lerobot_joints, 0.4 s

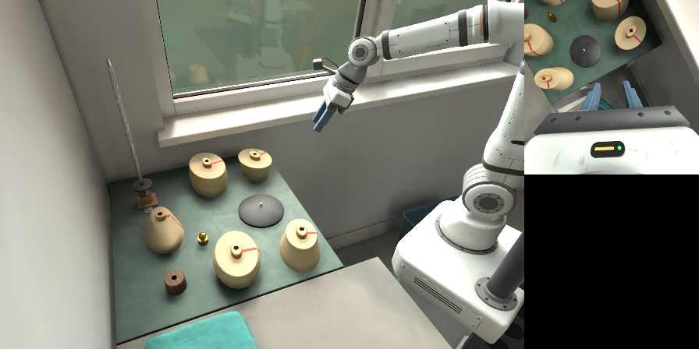R joints -21 -2 114 15 46 -34, 481 206 247, 29 31 -91, 73 -68 0, 40. Torso joints 362. Base. Camera -57 885 721, 60 -52 -61, -66 -76 0
{"j1.pos": -21.2, "j2.pos": -2.1, "j3.pos": 114.1, "j4.pos": 14.7, "j5.pos": 45.9, "j6.pos": -33.8, "grip.pos": 37, "t1.pos": 362.0, "forward.pos": 0.0, "left.pos": 0.0, "turn_left.pos": 0.0}

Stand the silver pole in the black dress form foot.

{"j1.pos": -21.2, "j2.pos": -2.1, "j3.pos": 114.2, "j4.pos": 14.7, "j5.pos": 45.9, "j6.pos": -33.8, "grip.pos": 37, "t1.pos": 362.0, "forward.pos": 71.0, "left.pos": -0.5, "turn_left.pos": 1.0}
